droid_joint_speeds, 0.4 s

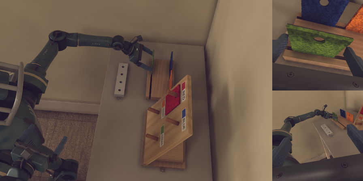R joints 69 53 -3 137 -64 65 22, 257 -107 409, 26 96 -14, 96 -27 -5, 110. L joints 63 82 -67 79 -86 30 -8, 579 573 81, 83 0 -55, 0 -100 0, 110. Torso joints 345. Base. Camera 572 -624 1342, -3 62 -79, 100 8 2

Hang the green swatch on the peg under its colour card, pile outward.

[0.00, 0.00, 0.00, 0.00, 0.00, 0.00, 0.00, 0.00, -0.01, 0.00, 0.00, -0.01, 0.04, -0.02, -0.02, 0.09, 0.000, 0.000, 0.000, 0.000]
